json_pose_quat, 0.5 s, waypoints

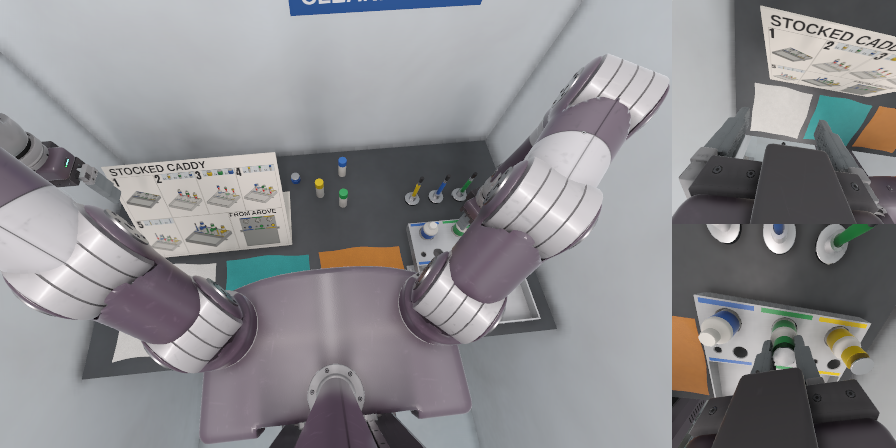R 305 -413 100, 0 1 -100, 34 -94 -1, 30. L 336 463 342, 0 0 -100, 0 -100 0, 94. Base. Head -6 66. Camera 1 -5 854, 40 -4 -91, -10 -100 0
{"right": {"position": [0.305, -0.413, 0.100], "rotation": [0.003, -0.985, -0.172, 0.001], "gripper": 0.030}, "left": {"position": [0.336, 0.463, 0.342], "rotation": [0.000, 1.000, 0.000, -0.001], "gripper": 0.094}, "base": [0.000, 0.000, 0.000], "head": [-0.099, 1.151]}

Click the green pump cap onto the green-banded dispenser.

{"right": {"position": [0.304, -0.413, 0.105], "gripper": 0.018}, "left": {"position": [0.337, 0.463, 0.342]}, "base": [0.001, 0.000, 0.000], "head": [-0.092, 1.143]}
